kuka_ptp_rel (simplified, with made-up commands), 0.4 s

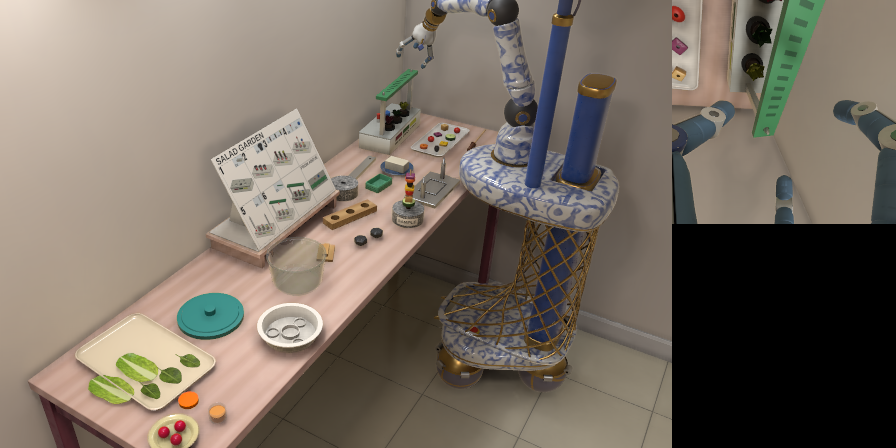R joints -26 14 -53 98 19 44 -24, 563 -177 1199, 47 -16 -87, 86 -12 49, 100, tips 0 -58 147, 51 29 146, -50 29 147. Torso joints 590. Base. Camera -566 2096 2074, 46 -70 -55, -84 -55 0

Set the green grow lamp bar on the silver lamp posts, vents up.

END
